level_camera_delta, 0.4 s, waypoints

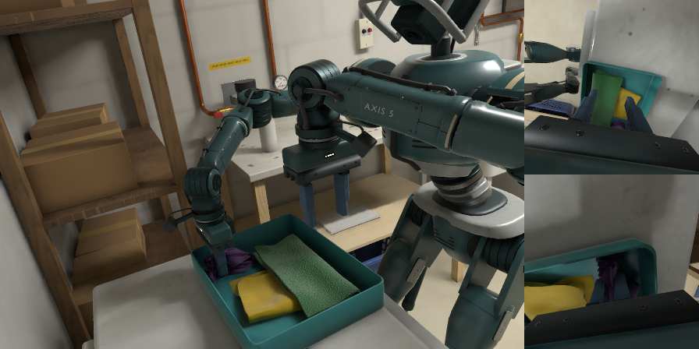R -167 517 755, 0 100 -1, -45 1 89, 11. L 59 319 583, -1 100 0, -91 -1 -42, 49. Base. Camera 1390, -5 38 92, 99 14 0

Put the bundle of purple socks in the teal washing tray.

R500500500500500500537 L500500500 B500500500
